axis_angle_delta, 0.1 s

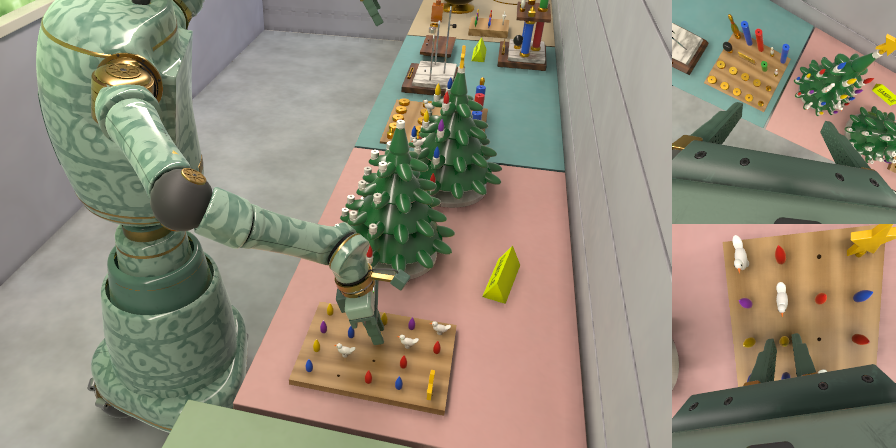R 526 -475 39, 31 -3 -95, -14 -99 -1, 23. L 599 278 404, 50 -4 -87, -6 -100 1, 110. Base. Camera 399 -1304 901, 5 81 -59, 100 -6 -1

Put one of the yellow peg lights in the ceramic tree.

right position: 0.0 0.0 -0.7; gripper: 1.4
left position: 0.0 0.0 0.0
